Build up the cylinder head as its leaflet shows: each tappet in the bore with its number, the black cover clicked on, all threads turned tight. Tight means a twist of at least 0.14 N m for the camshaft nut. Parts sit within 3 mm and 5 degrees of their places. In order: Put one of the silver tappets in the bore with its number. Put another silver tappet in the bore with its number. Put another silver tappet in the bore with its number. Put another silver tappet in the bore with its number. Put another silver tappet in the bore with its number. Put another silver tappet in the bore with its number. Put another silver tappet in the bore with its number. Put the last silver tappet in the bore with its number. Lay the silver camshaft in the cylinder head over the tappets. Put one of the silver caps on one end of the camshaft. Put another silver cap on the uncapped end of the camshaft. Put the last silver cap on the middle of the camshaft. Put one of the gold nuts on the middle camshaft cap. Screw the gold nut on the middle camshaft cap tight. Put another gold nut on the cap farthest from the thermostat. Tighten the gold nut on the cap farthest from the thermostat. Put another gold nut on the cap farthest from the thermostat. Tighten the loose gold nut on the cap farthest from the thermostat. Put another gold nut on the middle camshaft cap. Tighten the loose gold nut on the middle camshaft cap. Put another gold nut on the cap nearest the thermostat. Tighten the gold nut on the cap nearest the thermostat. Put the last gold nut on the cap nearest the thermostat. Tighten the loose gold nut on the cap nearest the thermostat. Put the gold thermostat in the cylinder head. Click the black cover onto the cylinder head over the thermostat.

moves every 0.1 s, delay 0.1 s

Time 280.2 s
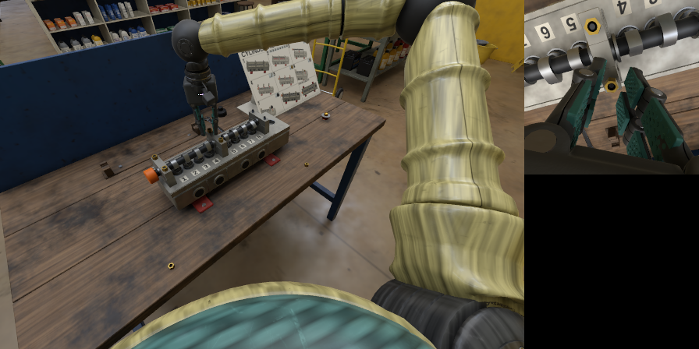C547 R456596392500600500406500465024e573520371

R499500499500448499500e502516507
R499500499500448499500
R500500500500448500500e502514505
R500500500500447500500e503516505
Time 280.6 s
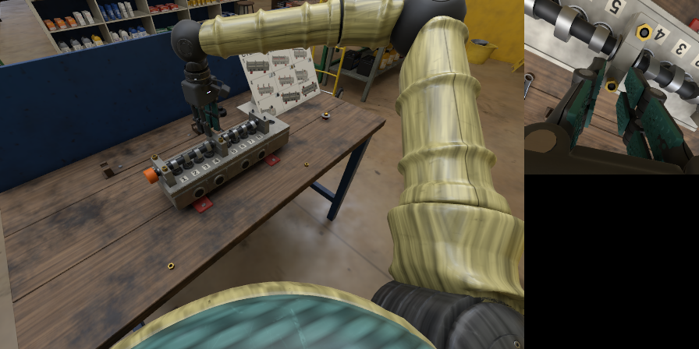C547 R455596392500600500451500413024e574525372

R500501500501448500500e501515505
R500500500501448499500
R500500499500447499500e501511504
R499499499500447500500
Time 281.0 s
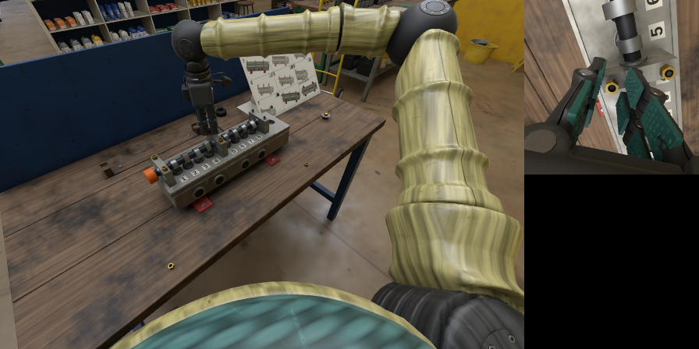C547 R456596392500600500528500404024e575530374

R500501500500448500500e500513504
R500500500501448499500
R499500500501449499500e500511503
R499499499500449500500
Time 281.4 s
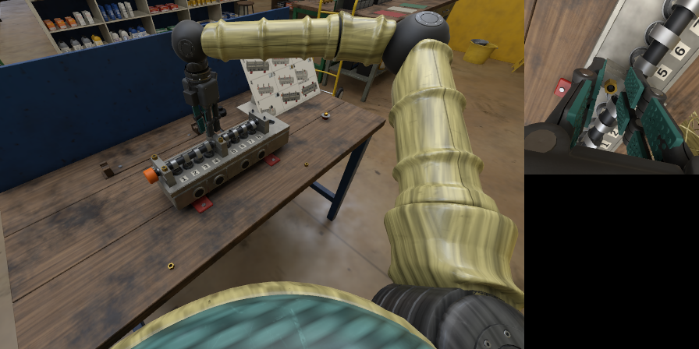C547 R456596392500600500592500462024e575536376

R500500499500450500500e501511503
R500500500500450500500
R500501500500450499500e500510503
R500500500500450499500
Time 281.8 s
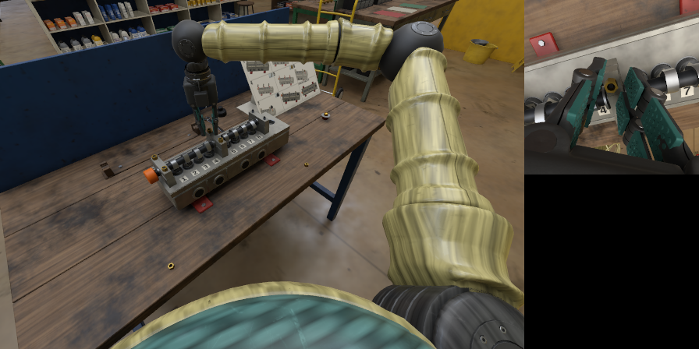C547 R456596392500600500596500527024e576540377

R500500500500450500500e500510502
R500499500501464500500
R500500499501484500500
R499500499500496500500
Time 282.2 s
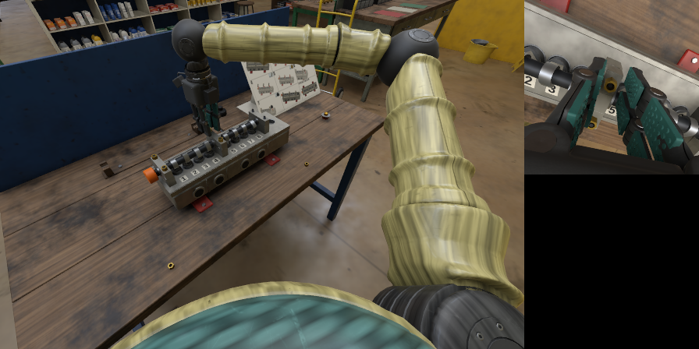C547 R456596392500600500563500577024e576543378

hold
R500500500500500500476
hold
hold
